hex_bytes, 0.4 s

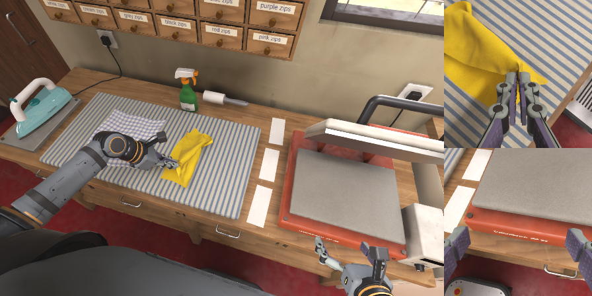R 306 620 123, 5 61 79, 99 4 -10, 106. L -165 653 377, 52 82 22, 40 0 -92, 2. Camera 1589, 0 83 56, 100 0 0

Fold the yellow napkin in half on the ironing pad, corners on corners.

8008008008008008000019F7AE0907800800800FEE
